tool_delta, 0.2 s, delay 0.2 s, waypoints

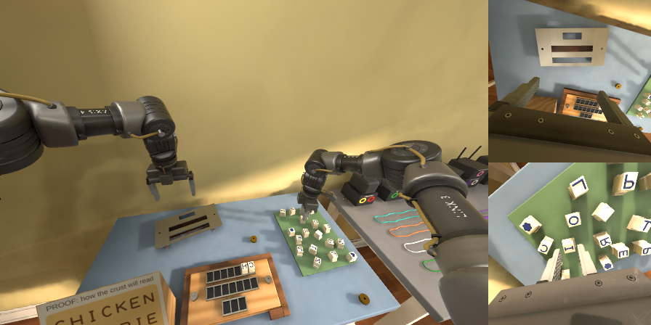R 275 601 502, 0 100 -1, -10 -1 -99, 31. L -240 399 421, 0 100 0, 98 0 19, 110. Base. Camera 662, 0 54 84, 100 0 0

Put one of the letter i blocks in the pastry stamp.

R500499501501500499500 L500499500 B500500500
